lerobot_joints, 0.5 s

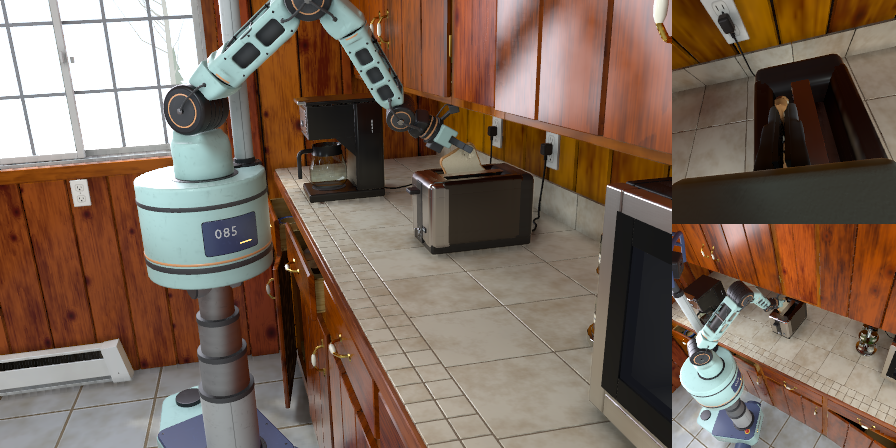R joints -33 47 30 110 5 -30 -28, 398 607 235, 36 78 -52, 91 -42 0, 3. Torso joints 328. Camera 1485 -565 546, -80 53 -30, 57 82 -5
{"j1.pos": -33.0, "j2.pos": 47.0, "j3.pos": 30.2, "j4.pos": 109.7, "j5.pos": 5.4, "j6.pos": -30.2, "j7.pos": -28.4, "grip.pos": 3, "t1.pos": 328.0}

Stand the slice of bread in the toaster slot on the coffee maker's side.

{"j1.pos": -36.9, "j2.pos": 46.1, "j3.pos": 26.1, "j4.pos": 106.5, "j5.pos": 11.0, "j6.pos": -21.6, "j7.pos": -30.6, "grip.pos": 28, "t1.pos": 328.0}
